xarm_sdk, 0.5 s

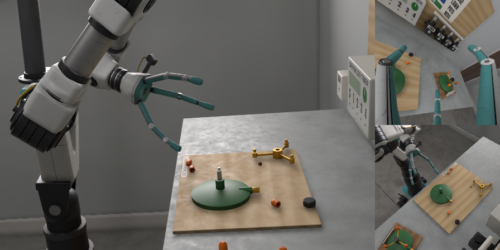R 403 -146 283, 84 -45 -32, -41 -89 20, 175, tips 0 -96 200, 83 48 200, -83 48 200. Base. Camera 395 -1403 718, -1 94 -35, 100 -2 -8
arm.set_servo_cartesian([402.5, -145.9, 283.4, 148.1, -68.1, 5.6])
arm.set_gripper_position(850)
arm.move_thumb(0.0, -96.2, 199.6)
arm.move_index(83.2, 48.0, 199.6)
arm.move_middle(-83.2, 47.9, 199.6)
base.move(0.0, 0.0, 0.0)

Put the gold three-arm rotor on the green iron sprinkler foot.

arm.set_servo_cartesian([401.3, -134.8, 285.1, 146.7, -68.1, 6.9])
base.move(-40.6, 104.2, 0.0)
